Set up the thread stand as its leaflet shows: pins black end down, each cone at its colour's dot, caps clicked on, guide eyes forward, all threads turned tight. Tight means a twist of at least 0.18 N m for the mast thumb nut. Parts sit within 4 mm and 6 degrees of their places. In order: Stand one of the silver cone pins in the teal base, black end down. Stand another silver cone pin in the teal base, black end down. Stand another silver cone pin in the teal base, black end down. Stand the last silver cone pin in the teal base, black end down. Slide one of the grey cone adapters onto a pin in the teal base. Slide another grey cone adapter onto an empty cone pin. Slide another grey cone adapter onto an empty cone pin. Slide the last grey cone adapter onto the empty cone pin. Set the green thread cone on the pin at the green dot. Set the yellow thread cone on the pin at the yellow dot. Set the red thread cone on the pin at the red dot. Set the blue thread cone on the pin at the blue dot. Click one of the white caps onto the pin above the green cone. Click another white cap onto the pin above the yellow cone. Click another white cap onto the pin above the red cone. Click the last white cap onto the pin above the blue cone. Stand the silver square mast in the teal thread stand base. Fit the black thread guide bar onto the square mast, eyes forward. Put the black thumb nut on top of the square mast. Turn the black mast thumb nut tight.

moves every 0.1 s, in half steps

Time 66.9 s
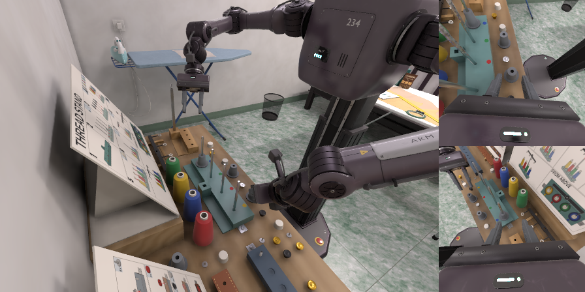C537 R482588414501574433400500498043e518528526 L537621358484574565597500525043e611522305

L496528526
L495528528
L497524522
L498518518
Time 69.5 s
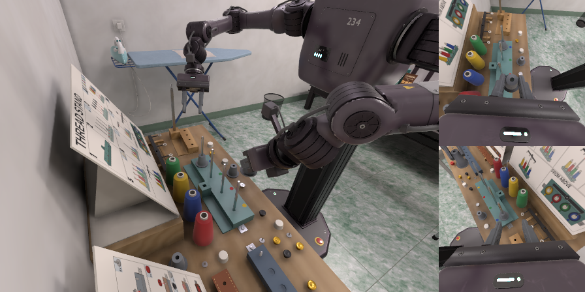C537 R482588414501574433400500498043e518528526 L524587352471574560590500543028e618512304

L472450469502492500500
L475474474500492500500
L480496479
L489512487500496500500
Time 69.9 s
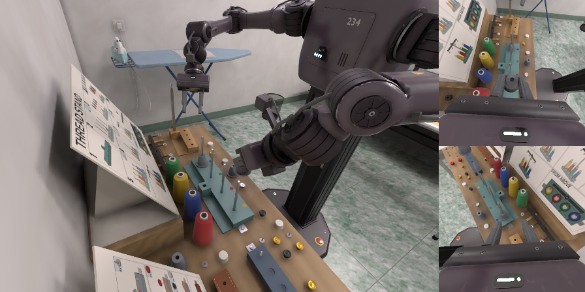C537 R481588414501574433400500498043e518528526 L518583347468574559588500547027e616510304

L497520495
L502514500
hold
L502500500
hold
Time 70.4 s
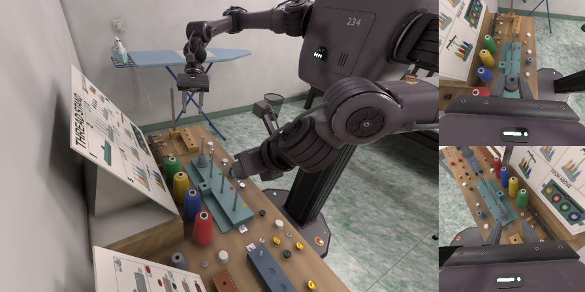C537 R482588414501574433400500498043e518528526 L518586347467574559588500548027e616511304

hold
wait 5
L502502500
L502508500
L502510500
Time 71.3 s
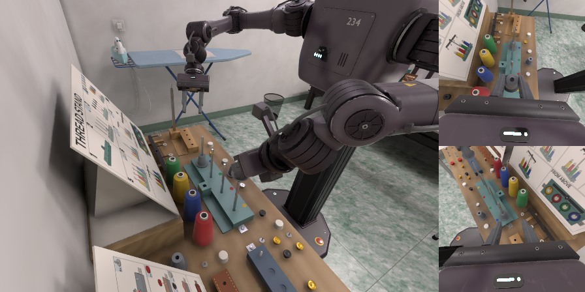C537 R482588414501574433400500498043e518528526 L518587346468574559588500548027e615512304

L502510500
L503510503
L503510503
L504510501500500502500
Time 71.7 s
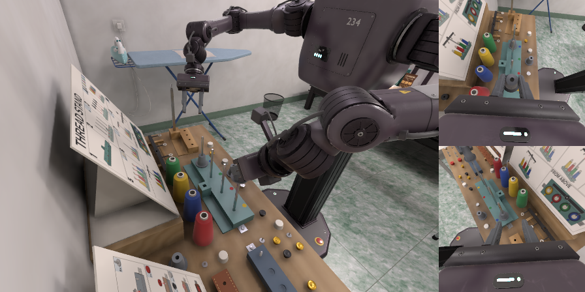C537 R481588414501574433400500498043e518528526 L518589347467574559588500548027e615513304

L502510500
L502510500
L502510500
L501510502
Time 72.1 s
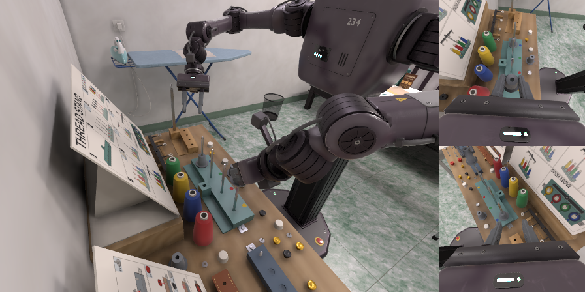C537 R482588414501574433400500498043e518528526 L518592347467574559588501548027e615514304

L501510502
L502508500
L502508499
L502506500
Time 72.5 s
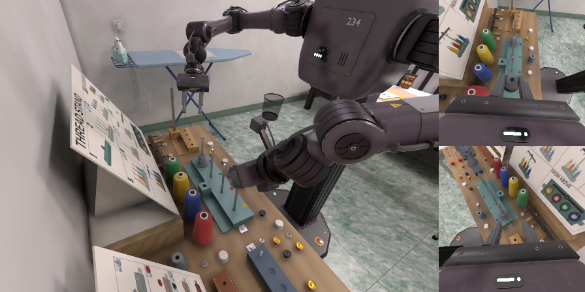C537 R481588414501574433400500498043e518528526 L518594347467574559588501548027e614515304

Le491494502
L502500500
hold
hold
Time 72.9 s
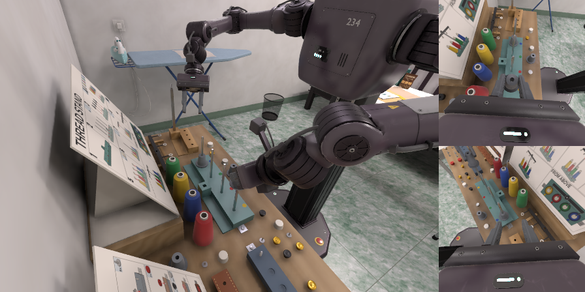C537 R481588414501574433400500498043e518528526 L518595347467574559588501548027e614514305

L504516501
L504538501
L504554501
L502562499
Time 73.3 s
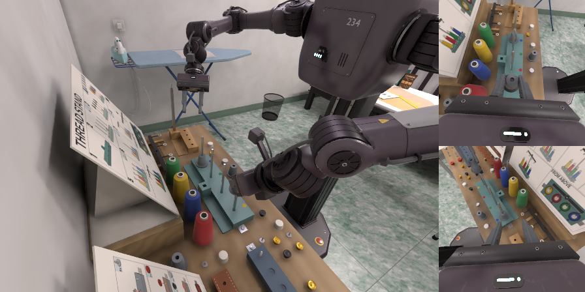C537 R481588414501574433400500498043e518528526 L518602347467574559588500548027e612517305

L502568499
L504568501
L504554501
L502538500
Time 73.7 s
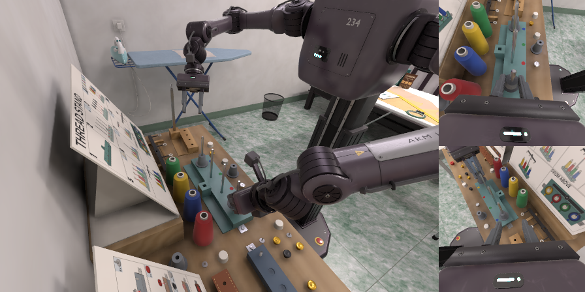C537 R481588414501574433400500498043e518528526 L518616347467574559588501548027e608524306

L502524500
L501518502500500500500
L502516500
L502514500
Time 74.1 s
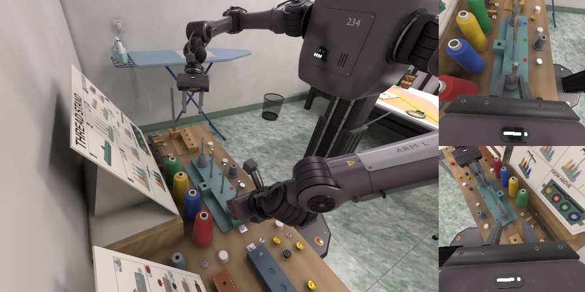C537 R482588414501574433400500498043e518528526 L518621347467574559588500548027e607526307

hold
L502500500
hold
hold
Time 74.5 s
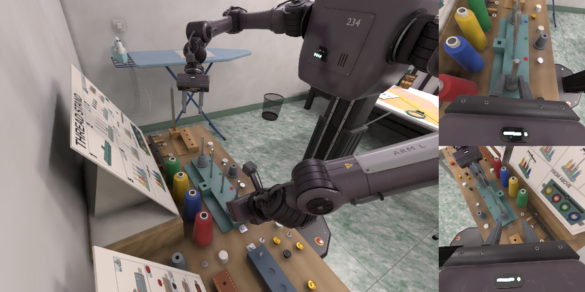C537 R481588414501574433400500498043e518528526 L518622347467574559588500548027e606527307

L502500500500500500516
hold
hold
hold
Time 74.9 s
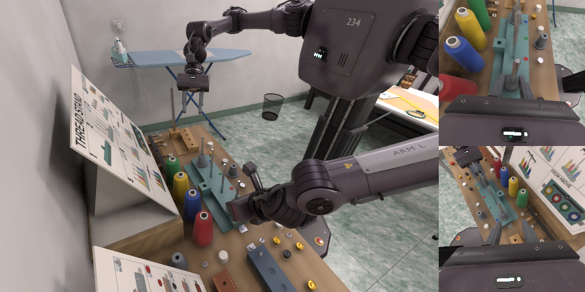C537 R482588414501574433400500498043e518528526 L518622347467574559588500548037e606527307

hold
hold
L507490496
L512476484e507482496
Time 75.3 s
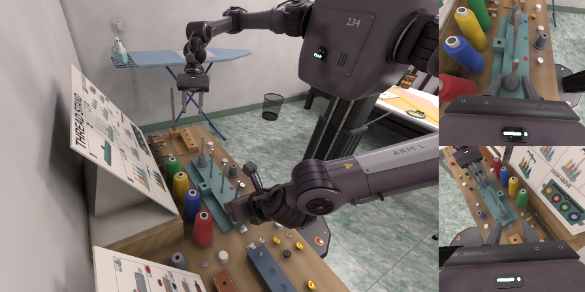C537 R481588414501574433400500498043e518528526 L518622346467574559588500548043e607527307

L517466473e514476493
L518460469e518478492
L518456467498498501500e525474491
L509448461495494505500e529472490
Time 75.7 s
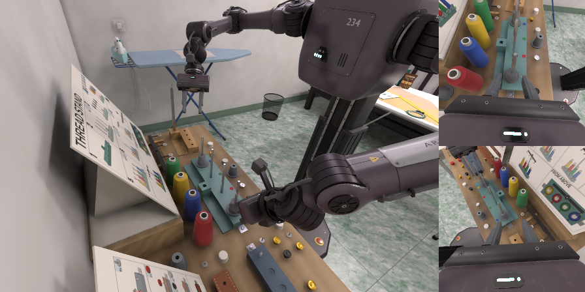C537 R481588414501574433400500498043e518528526 L522614340466574558587501549043e612521305

L494446455487492509500e529478492
L475442451482488514500e524478495
L456444451480486516500
L443448454478484515500
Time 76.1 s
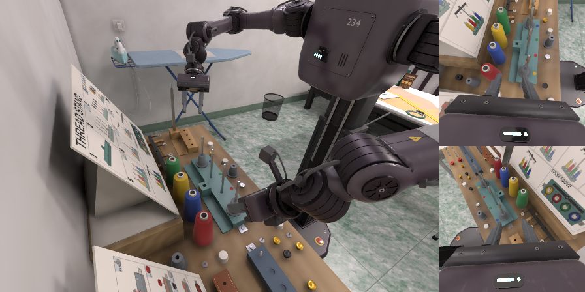C537 R482588414501574433400500498043e518528526 L516602329455576546582516555043e618516304

L436454456476482515500
L432460457476482515500
L434472460477484511500
L439484463481486510500
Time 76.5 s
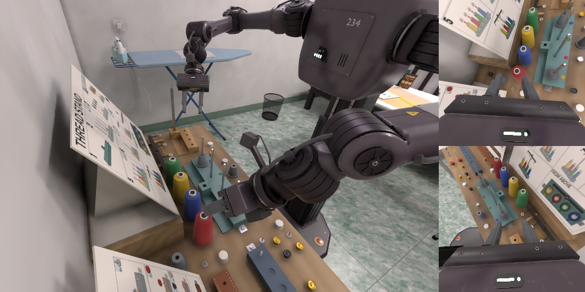C537 R482588414501574433400500498043e518528526 L502593320442578526572533561043e614513305

L448504469484486508500e459502509
L461530474486488507500e458514511
L468552480490492506500e458528511
L473572483e453536516
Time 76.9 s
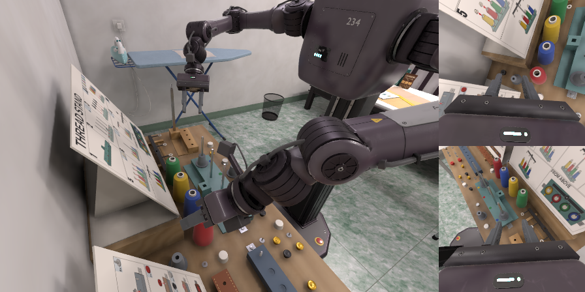C537 R481588414501574433400500498043e518528526 L491599313437576513565543563043e606516306

L478580487
L482572490
L487554493
L493534496
